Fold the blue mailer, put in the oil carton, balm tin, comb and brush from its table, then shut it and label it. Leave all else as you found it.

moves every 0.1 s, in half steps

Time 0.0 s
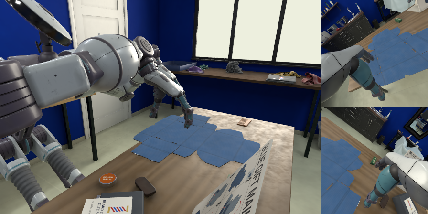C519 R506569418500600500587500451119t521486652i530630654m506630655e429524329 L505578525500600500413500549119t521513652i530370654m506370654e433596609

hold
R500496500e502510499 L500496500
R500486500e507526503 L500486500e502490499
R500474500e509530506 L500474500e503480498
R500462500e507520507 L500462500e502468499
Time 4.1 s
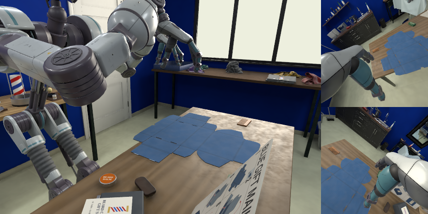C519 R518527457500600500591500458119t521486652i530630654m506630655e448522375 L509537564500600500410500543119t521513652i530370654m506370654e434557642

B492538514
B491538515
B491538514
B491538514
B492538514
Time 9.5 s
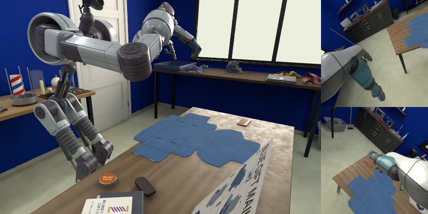C519 R531527536500600500596500471000t583618598i533601629m507605638e474522444 L507537640500600500404500530085t521514652i521371653m509445593e422557707

R542558414506510501500e447442403 Lt500495501i500512502
R552568390506512501500e438458402 Lt500492501i500514501
R553568392507512500500e445502426 Lt500491501i500512500
R555568398507512500500e450532442 Lt500489500i500511500
R556570402507512500500e453542455 Lt500489500i500510499
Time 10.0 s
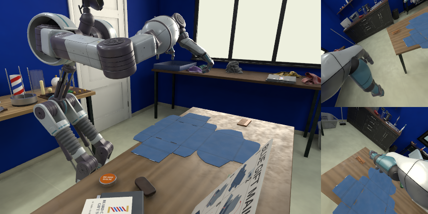C519 R544545510498600504592503462000t583618598i534601629m507605637e461518424 L507537639500600500404500530065t522503653i521390654m509445593e422558707

R559566403507512500500e459536463 Lt499489500i500511493
R559572403506512501500e464536469 Lt500489500i501509489
R561570403504512499500e469548480 Lt500490497i501505492
R564568406506512498500 Lt501489490i501503492
R568572408504514499500 Lt502490490i500502499
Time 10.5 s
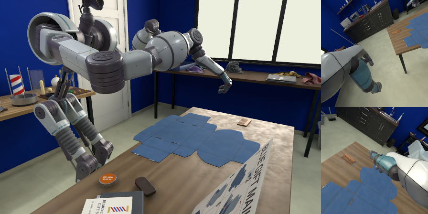C519 R560563486497599510588507452000t583618598i534601629m507605637e453529417 L507537640500600500404500530041t522485650i523403644m509445593e422557707

R573570412503516498500 Lt501492501i501508497m500500498
R578568413502518496500e502522510 Lt499504505i500500499m500501500
R583568413502518496500e514518520 Lt499502498i500499498
R584566414502520496500e521518529 Lt500498493i500498501m500500501
R583568417502520496500e526518538 Lt500491495i501506499m500500497
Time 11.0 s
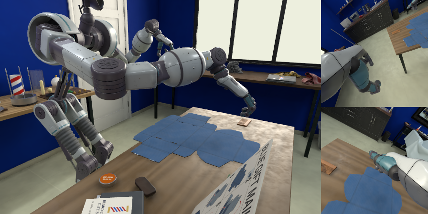C519 R582582463499599514579510439000t583618598i534601629m507605637e456534423 L507537640500600500404500530035t523481645i523405641m509446593e422557707

R582570423501520494500e531516544 Lt500500495i500500499m500499500
R575578430501518494500e534520552 Lt500501500i500500499
R561592445501514494500e534526555 Lt500497499i500503499m500500498
R547596459499510496500 Lt501501498i500498500m500500501
R526564477 Lt501501496
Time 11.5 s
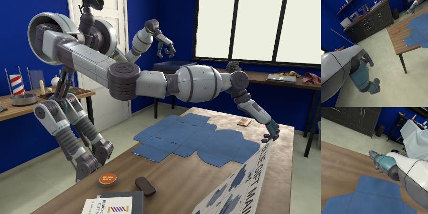C519 R600604446502599517570511429000t583618598i534601629m507605637e465540437 L507537640500600500404500530029t523476642i524409640m509446591e422557707

R510520493
hold
hold
hold
hold
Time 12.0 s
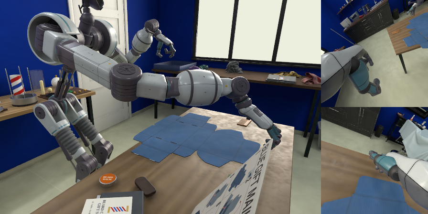C519 R601606445504599516570509429000t583618598i534601629m507605637e466541439 L507537640500600500404500530034t524480639i524405640m509445593e422557707

R502502499
R502502499 L502500499
hold
hold
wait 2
L502502499
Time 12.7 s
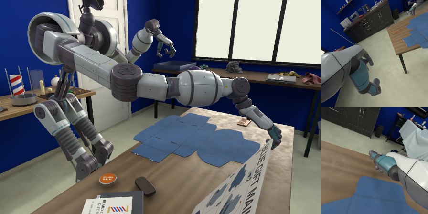C519 R601607445504599516570509429000t583618598i534601629m507605637e466541439 L508537640500600500404500530034t524480639i524405640m509445593e422557707

L504504495498502501500
L507504493
L511506488497504500500e510508493
L515510482496504501500e515514490
L518512480496504501500e516512491
